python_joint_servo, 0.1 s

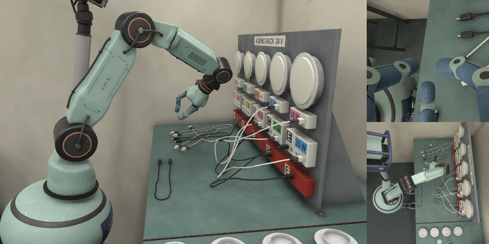R joints -23 17 93 -148 -86 -138, 310 284 956, -58 39 -71, 64 -33 -70, 24, tips 0 -20 147, 17 10 147, -17 10 147. Torso joints 128. Base. Camera 251 -834 1252, 6 96 -29, 100 -7 -4
arm.servo_j([-0.395, 0.302, 1.628, -2.591, -1.506, -2.405])
arm.gripper.move(0.024)
arm.move_thumb(0.000, -0.020, 0.147)
arm.move_index(0.017, 0.010, 0.147)
arm.move_middle(-0.017, 0.010, 0.147)
torso.move(0.128)
base.move(0.000, 0.000, 0.000)

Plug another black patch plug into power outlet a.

arm.servo_j([-0.488, 0.453, 1.428, -2.697, -1.569, -2.461])
